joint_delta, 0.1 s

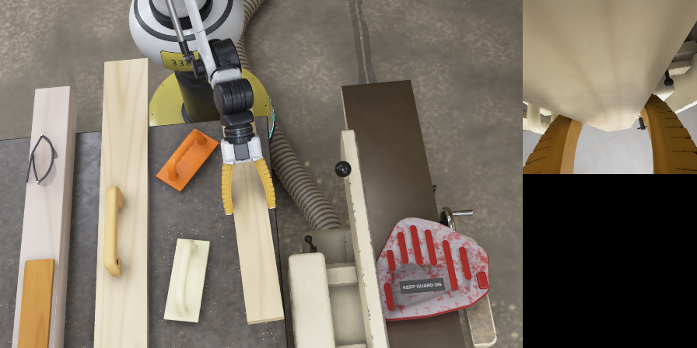R joints -17 32 147 -15 40 20, 702 153 943, 78 5 -62, -7 100 0, 76. Torso joints 79. Camera 1313 209 2349, -44 -2 -90, 7 100 -5

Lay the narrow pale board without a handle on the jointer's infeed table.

R464434458456505555490
